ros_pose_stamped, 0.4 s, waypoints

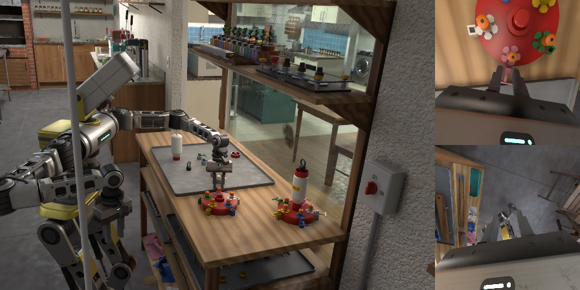R 297 -362 101, 0 0 -100, -50 -87 0, 37. L 552 167 45, 4 -21 -98, -98 -21 0, 23. Base. Camera 736 -1314 796, -12 93 -35, 99 15 5
right_pose: {position: {x: 0.2972, y: -0.3616, z: 0.1015}, orientation: {x: 0.966, y: -0.259, z: 0.000, w: 0.000}}
right_gripper: {position: 0.0368}
left_pose: {position: {x: 0.5516, y: 0.1671, z: 0.0449}, orientation: {x: 0.772, y: -0.626, z: 0.084, w: 0.071}}
left_gripper: {position: 0.0227}
base: {forward: 0.0000, left: 0.0000, turn_left: 0.000}

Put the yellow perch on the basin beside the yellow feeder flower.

left_pose: {position: {x: 0.5499, y: 0.1743, z: 0.0669}, orientation: {x: 0.793, y: -0.600, z: 0.074, w: 0.076}}
